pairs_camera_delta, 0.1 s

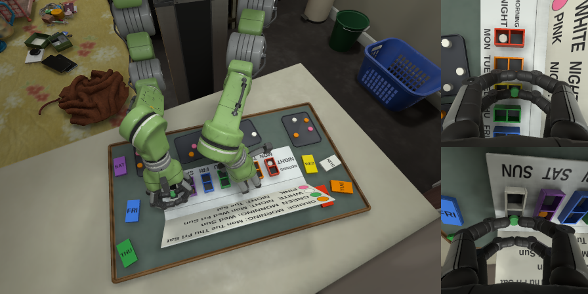R -127 147 635, 11 74 67, 94 -29 16, 10, tips 18 -14 131, 18 13 131, -18 6 130, -18 -6 130. L 83 79 671, 33 36 87, 27 85 -46, 0, tips 18 9 130, 18 -4 130, -18 -13 131, -18 14 130. Base. Camera 666, 0 -49 -87

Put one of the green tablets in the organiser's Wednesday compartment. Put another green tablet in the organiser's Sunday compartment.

R: position x=+0 y=+2 z=+2 rotation rx=-0.4 ry=+0.1 rz=+0.1 grip=-10 thumb thumb_x=+0 thumb_y=+2 thumb_z=-1 index index_x=+0 index_y=-4 index_z=-2 middle middle_x=+0 middle_y=-2 middle_z=-1 ring ring_x=+0 ring_y=+2 ring_z=-1 | L: position x=-1 y=+4 z=+4 rotation rx=-0.5 ry=-0.3 rz=+0.1 thumb thumb_x=+0 thumb_y=-2 thumb_z=+0 index index_x=+0 index_y=+2 index_z=-1 middle middle_x=+0 middle_y=+3 middle_z=-1 ring ring_x=+0 ring_y=-3 ring_z=-1 | base forward=+0 left=+0 turn_left=+0.0
